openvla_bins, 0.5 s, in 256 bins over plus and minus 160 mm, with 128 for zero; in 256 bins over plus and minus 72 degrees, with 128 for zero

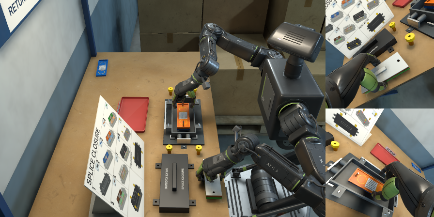R 92 -12 1450, 3 78 63, -100 1 4, 37, tips 15 11 124, 15 83 126, 6 43 74, -10 40 66, -22 39 59. L 184 260 1221, 3 77 63, 100 0 -5, 50, tips 15 -14 124, 23 -79 125, 7 -79 125, -10 -43 56, -22 -42 51. Base. Camera 996, -2 -78 -63

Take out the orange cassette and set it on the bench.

127 128 129 128 128 128 100 128 128 128 128 128 128 128 128 128 128 128 128 128 128 128 128 132 132 128 128 128 94 128 128 128 128 128 128 128 128 128 128 128 128 128 128 128 128 128 128
